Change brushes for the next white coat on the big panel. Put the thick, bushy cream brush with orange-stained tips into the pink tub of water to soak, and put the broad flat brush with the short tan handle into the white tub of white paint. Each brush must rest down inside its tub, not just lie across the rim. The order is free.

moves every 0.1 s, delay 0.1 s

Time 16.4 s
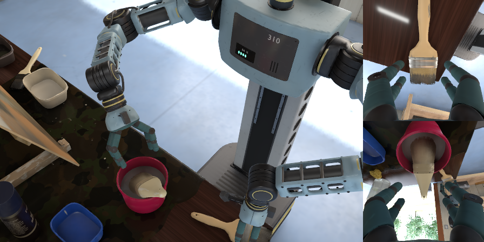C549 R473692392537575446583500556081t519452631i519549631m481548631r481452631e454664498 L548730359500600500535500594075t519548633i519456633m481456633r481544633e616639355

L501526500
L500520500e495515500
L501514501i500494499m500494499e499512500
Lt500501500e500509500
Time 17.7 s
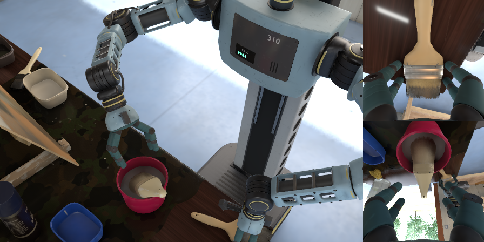C549 R473693392537575446583500556081t519452631i519549631m481548631r481452631e454665498 L549741359500600500536500593080t519548631i519451631m481451631r481548631e613645355

Lt500494500i500506500m500506500r500494500
Lt500494500i500506500m500506500r500494500
Lt500499500i500501500m500506500r500494500
Lm500502501r500494501
Lt500495501i500507501m500507501r500493501
Lt500489500i500517500m500516500r500485500
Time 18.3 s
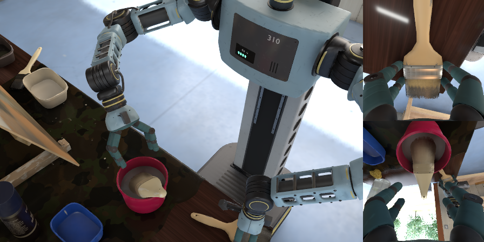C549 R473692392537575446583500556081t519452631i519549631m481548631r481452631e454665498 L549741359500600500536500593073t519543631i519454631m481455631r481543631e613645355

Lt500483499i500525498m500525498r500476498
Lt500483498i500526497m500525497r500476497
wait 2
R499498503498501499500t500506500i500494500m500494500r500505500 L501497500
R498497506497503497500t500513500i500488500m500488500r500511500 L501490500
R495494511493507493500t500512500i500488500m500488500r500511500 L500477501
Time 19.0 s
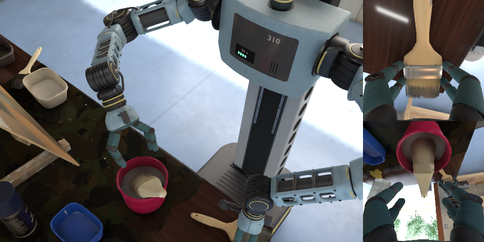C549 R472692393537575445583500555075t519455631i519546631m481546631r481454631e454665498 L549741359500600500536500593070t519542631i519456631m481457631r481541631e613645355

R492492516490510490500t500512500i500488500m500488500r500511500 L497465503500500501500
R489490521487513486500t500505500i500495500m500495500r500510500 L491455507500499503500
R487488524485516483500t500505500i500495500m500495500r500505500 L483450511500499505500
R485488526483517482500t500501500i500499500m500499500r500501500 L473450517500499508500
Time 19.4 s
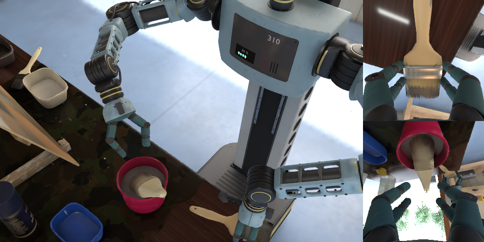C549 R470690397538563433589495545051t519468631i519534631m481534631r481467631e454665508 L547729360498600500536500593070t519542631i519456631m481457631r481541631e616641355

R485487527482518481500t500506500i500491499m500491499r500507499 L464451523500499511500
R486487527482518481500t500501500i500497500m500497500r500502500 L458453527500499513500
R486487526482518481500t500507499i500490498m500490498r500511498 L454454529501499515500
R487488525483517482500t500499500i500501500m500501500r500499500 L454459529501499515500
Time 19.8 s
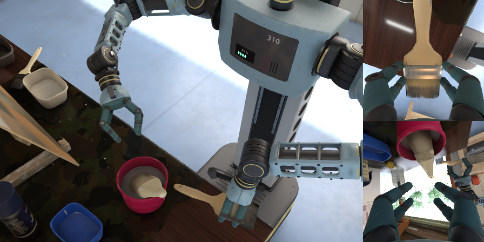C549 R465685406534540415594482529041t519471631i519529631m481529631r481471631e458661526 L535713367486599500534505594070t519542631i519456631m481457631r481541631e615636355

R487489523484516483500t500498500 L454463528501499515500
R488491521486515485500e511480523 L458470526501499514500
R490492517488513487500e509486517 L462476524501499512500
R493493514490511488500e510498514 L466481521501500511500
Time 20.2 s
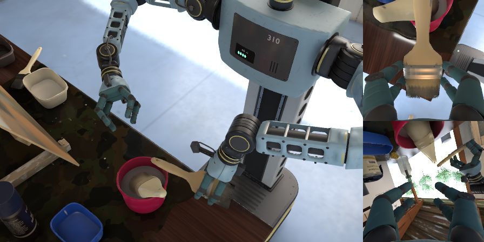C549 R460681413523519405593468516043t519471631i519529631m481529631r481471631e463653537 L519701376470596500532509594070t519542631i519456631m481457631r481541631e608633355

R493493514490511489500e516516516 L468483521501500511500
R491491518487513487500e527534522 L461480524501499513500
R488489523485515485500 L453477529500499516500
R487487527483517482500 L445477534501499518500
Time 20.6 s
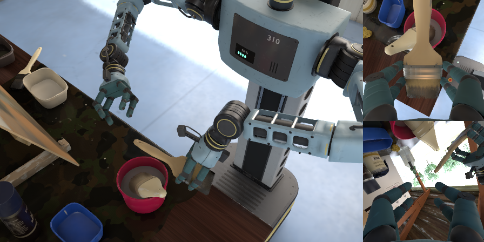C549 R457678417512505401590456508043t519470631i519530631m481530631r481470631e467655543 L506695383459591501529512595070t519542631i519456631m481457631r481541631e601632356

R487487527483518482500 L442480537501499519500e459497511
R489488524483517483500 L441486537501498519500e457501513
R490489519485515485500 L441491536501498519500
R493491514489511489500 L445495534501499519500
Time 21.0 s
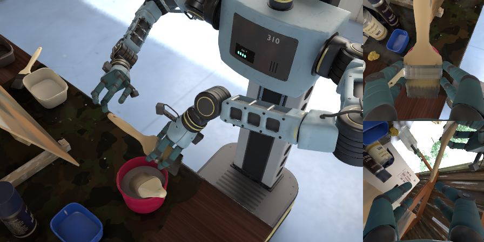C549 R452674426491486401580440501043t519470631i519530631m481530631r481470631e482671550 L486689395441581500525518595070t519542631i519456631m481457631r481541631e588631359

R496494510492507492500 L451498531501499517500
L463499524500499514500
R500498503498502498500 L474500517500499510500
L486499509
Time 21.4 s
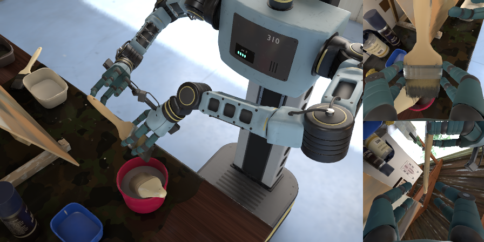C549 R450672429481479404574433500043t519470631i519530631m481530631r481470631e492679551 L470688405428570500520521596070t519542631i519456631m481457631r481541631e575635364

hold
R502499500
hold
hold
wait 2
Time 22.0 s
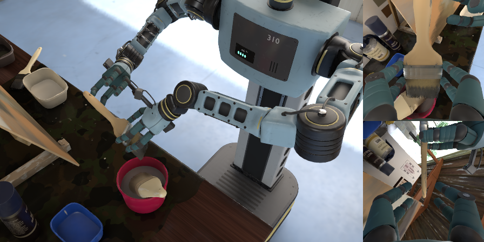C549 R449672429481479404574433500043t519470631i519530631m481530631r481470631e492680551 L467688406426567500519522596070t519542631i519456631m481457631r481541631e572637366

R502499500
R503499499 L503499500
hold
hold
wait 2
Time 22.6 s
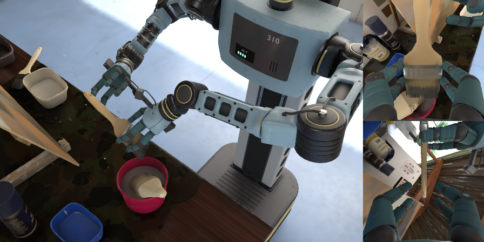C549 R450672429481479404574433500043t519470631i519530631m481530631r481470631e492680551 L468688406426567500519522596070t519542631i519456631m481457631r481541631e572637366

R501498495t500505500i500495500m500495500r500505500
R500496490
R498494481
R497493475t500504500i500493499m500493499r500507499 L501500499
R496492474t499500500i500499500m500499500r500501500
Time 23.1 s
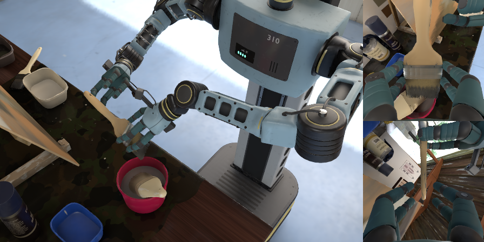C549 R449671426481479404574433500035t519475631i519526631m481526631r481474631e490681549 L468688406426567500519522596070t519542631i519456631m481457631r481541631e572637366

R497493476t500499500
R498495482t500499500
R499496487
hold
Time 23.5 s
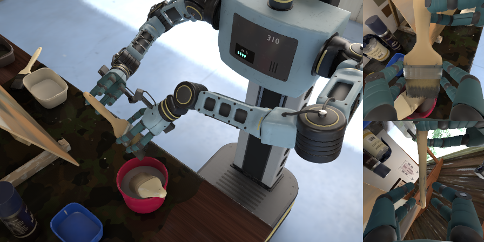C549 R448669417481479404574433500033t518475631i519524631m481524631r481476631e485685542 L467689406426567500519522596070t519542631i519456631m481457631r481541631e572637366

hold
hold
hold
Rt500505500i500495500m500496500r500505500
hold
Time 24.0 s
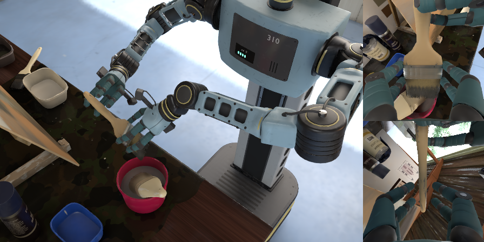C549 R448669416481479404574433500033t519475631i519524631m481524631r481476631e484685540 L468689406426567500519522596070t519542631i519456631m481457631r481541631e572637366

Rt500505500m500496500r500505500
Rt500505500i500495500m500496500r500505500
Rt500504500m500496500r500505500
Rt500504500i500496500m500496500r500505500
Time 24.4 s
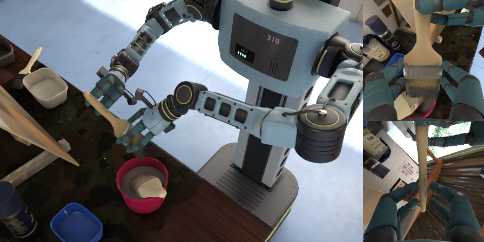C549 R447669416481479404574433500020t519482631i519518631m481519631r481482631e484685540 L468689406426567500519522596070t519542631i519456631m481457631r481541631e572637366

Rt500504500i500496500m500496500r500505500
Rt500505500i500496500m500496500r500505500
Rt500505500i500496500m500496500r500505500
Rt500499500i500501500m500496500r500505500
Rt500502499i500498499m500499499r500501499
